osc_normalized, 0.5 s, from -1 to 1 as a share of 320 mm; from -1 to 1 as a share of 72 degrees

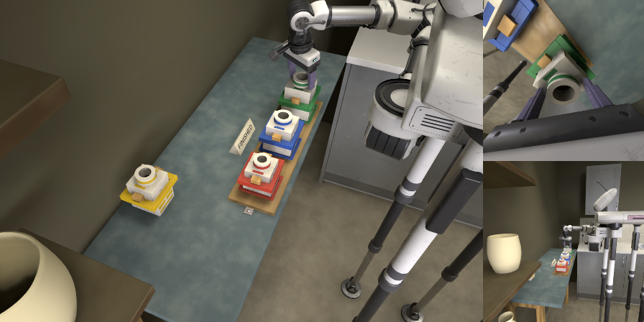R 524 -239 146, -9 -17 -98, 87 -50 1, 74. Base. Camera 312 718 830, 27 -61 -74, -92 -40 0

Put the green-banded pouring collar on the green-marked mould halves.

[0.001, -0.003, 0.236, 0.000, 0.000, 0.000, -0.35, 0.000, 0.000, 0.000]
